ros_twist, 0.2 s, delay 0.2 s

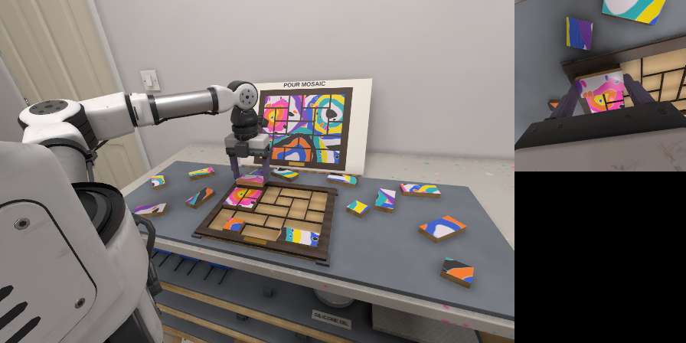R 728 57 61, -2 -1 -100, 0 -100 1, 80. Base. Camera 194 -193 389, 81 35 -47, 35 -93 -9

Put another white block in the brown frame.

twist: {linear: {x: 0.000, y: -0.002, z: -0.045}, angular: {x: 0.00, y: 0.00, z: 0.00}}
gripper: {position: 0.071}
cmd_vel: {linear: {x: 0.000, y: 0.000}, angular: {z: 0.00}}
